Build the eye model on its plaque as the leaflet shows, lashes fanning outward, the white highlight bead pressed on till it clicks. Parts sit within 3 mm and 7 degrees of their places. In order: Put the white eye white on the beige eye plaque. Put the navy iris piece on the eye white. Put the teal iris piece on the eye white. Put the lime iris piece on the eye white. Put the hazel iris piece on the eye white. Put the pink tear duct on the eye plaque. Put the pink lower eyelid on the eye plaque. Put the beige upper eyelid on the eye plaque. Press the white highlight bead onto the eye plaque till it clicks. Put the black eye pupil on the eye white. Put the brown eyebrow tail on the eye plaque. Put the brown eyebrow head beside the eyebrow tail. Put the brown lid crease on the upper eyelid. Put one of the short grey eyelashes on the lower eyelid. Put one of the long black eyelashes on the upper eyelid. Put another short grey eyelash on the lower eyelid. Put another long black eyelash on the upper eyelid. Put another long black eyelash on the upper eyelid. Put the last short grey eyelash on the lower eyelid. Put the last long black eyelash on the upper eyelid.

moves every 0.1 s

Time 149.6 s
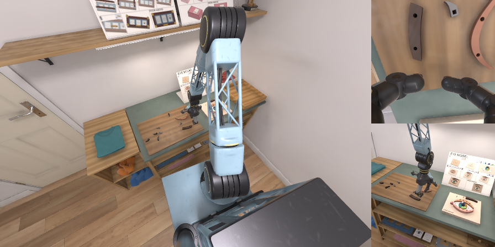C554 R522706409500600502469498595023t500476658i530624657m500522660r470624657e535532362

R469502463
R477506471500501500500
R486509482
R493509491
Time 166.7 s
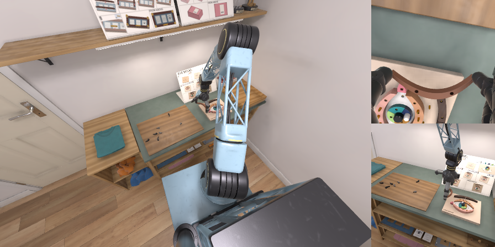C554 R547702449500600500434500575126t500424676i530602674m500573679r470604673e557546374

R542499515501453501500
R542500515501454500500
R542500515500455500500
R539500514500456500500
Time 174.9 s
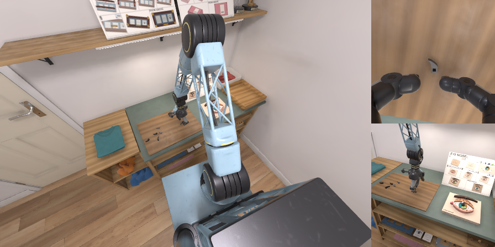C554 R498709410500600500438500578024t500471657i530625657m500518660r470620661e521536364

R499503499t500506501
hold
Rt500505500
R500500500t500505500
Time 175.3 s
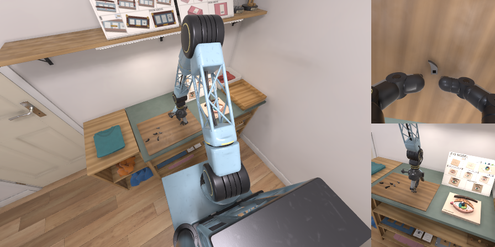C554 R498710410500600500437500578018t500476658i530625657m500518660r470620661e521537364

Rt500502499i500499501m500496499r500504496
R500502500i500501500m500500501r500505495
R500503501500499500500t500501500m500501501r500505496
R501507501500498500500t500502500m500502500
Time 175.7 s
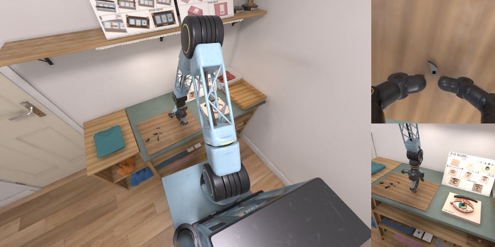C554 R498711410500600500437500577016t500478658i530625657m500517660r470620661e521538365

R501512501500497500500i500499501m500501500
R501515501t500501500r500504496
R500515501
R500512500
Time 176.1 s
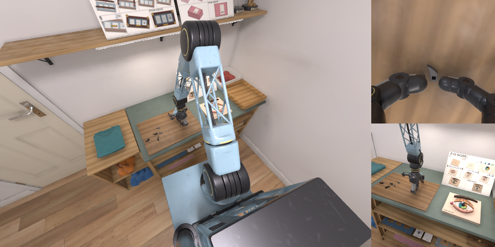C554 R498716411500600500435500576015t500479658i530624657m500518660r470622660e520541368

R500508500r500504496
hold
R500501500r500503497
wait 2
Rt500501500m500499500
R499500501t500504500m500496500
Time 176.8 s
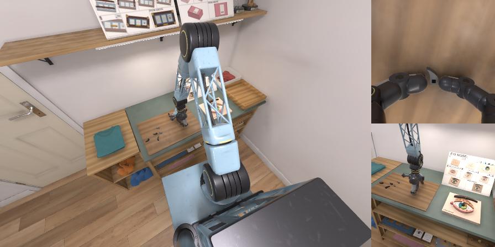C554 R498718411500600500435500576015t500480658i530624657m500518660r470621661e519543369

Rt500505500m500495500
Rt500505500m500495500
R501499500t500504500m500495500
R501498500t500499499m500499499
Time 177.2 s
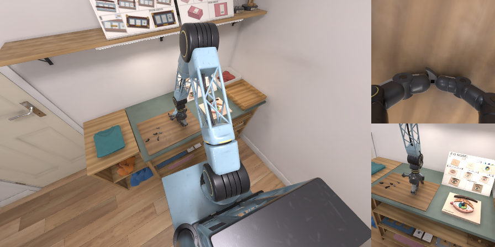C554 R498718411500600500435500576006t500484658i530624657m500513661r470621661e519543369

R500496500t500500498i500499501m500496497r500503498
R500493500t500501498i500496504m500496497r500499500
R500484500t500503499i500493506m500495498r500497503
R503475500500499500500t500504499i500492507m500494498r500492506
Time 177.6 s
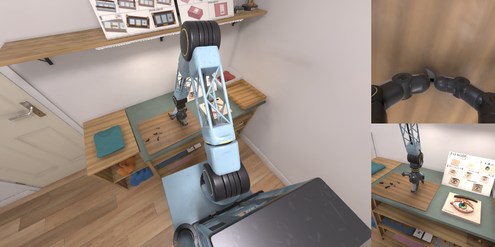C554 R498715411500600500435500576005t500483657i530621661m500512659r470620661e520541367

R509470503500496500500i500492506r500492506
R518472506500493500500t500505498i500493505m500493497r500492506
R532481512499488500500i500494504m500492496r500492505
R545490516499484500500t500506497r500492505
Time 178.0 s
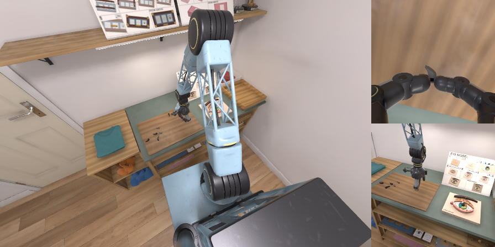C554 R505704413500600500428500569005t500484658i530607671m500512660r470610668e529534363

R555497520500480500500i500501499r500492505
R560499522500478501500i500503498r500492505
R563499523500477500500
R564500523500477500500
